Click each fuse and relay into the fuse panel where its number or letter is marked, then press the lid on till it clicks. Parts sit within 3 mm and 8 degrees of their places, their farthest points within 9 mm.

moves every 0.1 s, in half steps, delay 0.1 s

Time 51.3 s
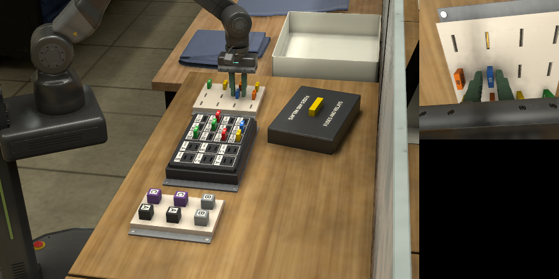C530 R512737720501600499403501522022e450609724

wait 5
R498500499
hold
hold
hold
R496498500
hold
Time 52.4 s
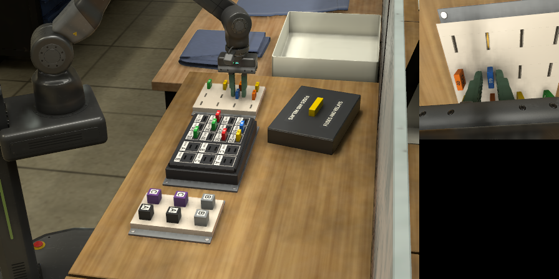C530 R512737720501600500403501522022e450609724

R496498500
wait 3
R497498501500500500478
hold
hold
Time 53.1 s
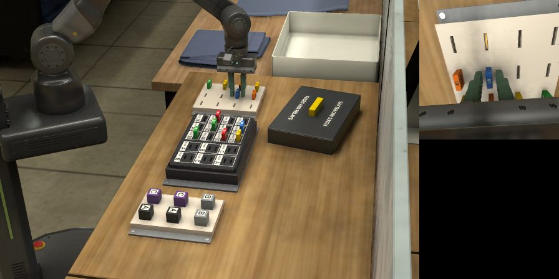C530 R511737720501600500403501522022e450608724

hold
hold
hold
R500492500
R500478500
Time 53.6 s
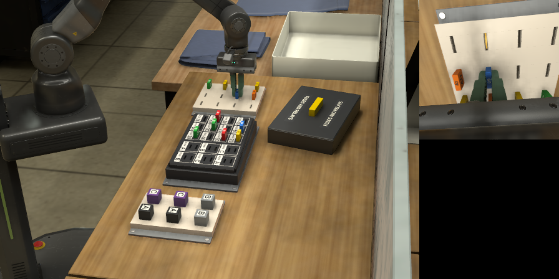C530 R511737720501600500403501522008e450608724

R495460493
R488444480
R478440458
R466450433
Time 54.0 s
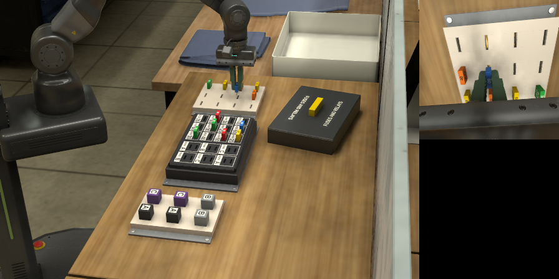C530 R510729718501600500403501522008e445604722

R459466418
R456480410
R456490407
R456494407
